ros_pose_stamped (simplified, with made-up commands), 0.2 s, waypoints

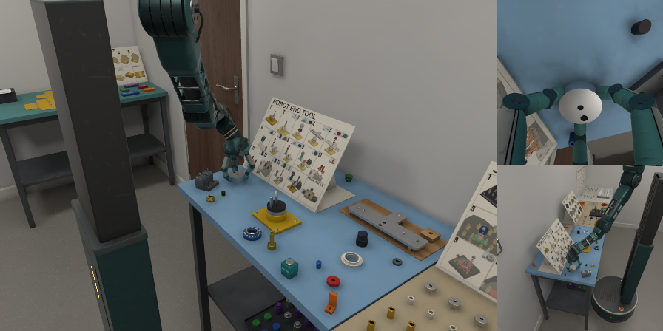R 407 299 873, -1 0 -100, -64 76 1, 52, tips 0 -33 152, 30 17 152, -30 17 152. Base. Camera -245 -792 1529, 49 76 -44, 84 -55 -2
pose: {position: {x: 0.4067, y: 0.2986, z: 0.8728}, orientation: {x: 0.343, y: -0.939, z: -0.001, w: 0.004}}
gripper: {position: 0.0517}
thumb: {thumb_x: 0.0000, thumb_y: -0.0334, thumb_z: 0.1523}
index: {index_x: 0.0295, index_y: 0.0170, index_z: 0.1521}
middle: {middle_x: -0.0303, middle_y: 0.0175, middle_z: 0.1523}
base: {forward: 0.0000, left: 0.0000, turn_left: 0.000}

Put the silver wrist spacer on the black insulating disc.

pose: {position: {x: 0.4063, y: 0.2906, z: 0.8961}, orientation: {x: 0.281, y: -0.960, z: -0.002, w: 0.001}}
gripper: {position: 0.0368}
thumb: {thumb_x: 0.0000, thumb_y: -0.0175, thumb_z: 0.1466}
index: {index_x: 0.0111, index_y: 0.0063, index_z: 0.1445}
middle: {middle_x: -0.0089, middle_y: 0.0048, middle_z: 0.1435}
base: {forward: 0.0001, left: 0.0000, turn_left: 0.000}
